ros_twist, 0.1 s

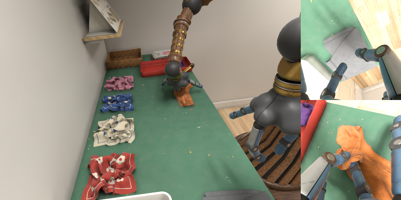R 578 -213 42, -26 -67 -70, 26 65 -72, 0, tips 0 -15 182, 124 0 174, 1 4 181, -116 0 177. L 502 555 238, 0 0 -100, -97 -24 0, 35, tips 0 27 179, 146 0 157, 0 -27 179, -146 0 158. Base. Camera 788 893 644, -1 -85 -52, -99 7 -10

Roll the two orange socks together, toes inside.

right_twist: {linear: {x: 0.009, y: 0.008, z: -0.014}, angular: {x: 0.49, y: -0.19, z: -0.18}}
right_gripper: {position: 0.000}
right_thumb: {thumb_x: 0.000, thumb_y: -0.051, thumb_z: 0.017}
right_index: {index_x: 0.000, index_y: 0.000, index_z: 0.000}
right_middle: {middle_x: -0.009, middle_y: 0.070, middle_z: 0.037}
right_ring: {ring_x: -0.036, ring_y: 0.000, ring_z: -0.018}
left_twist: {linear: {x: 0.000, y: 0.000, z: 0.000}, angular: {x: 0.00, y: 0.00, z: 0.00}}
left_gripper: {position: 0.035}
left_thumb: {thumb_x: 0.000, thumb_y: 0.000, thumb_z: 0.000}
left_index: {index_x: 0.000, index_y: 0.000, index_z: 0.000}
left_middle: {middle_x: 0.000, middle_y: 0.000, middle_z: 0.000}
left_ring: {ring_x: 0.000, ring_y: 0.000, ring_z: 0.000}
cmd_vel: {linear: {x: 0.000, y: 0.000}, angular: {z: 0.00}}
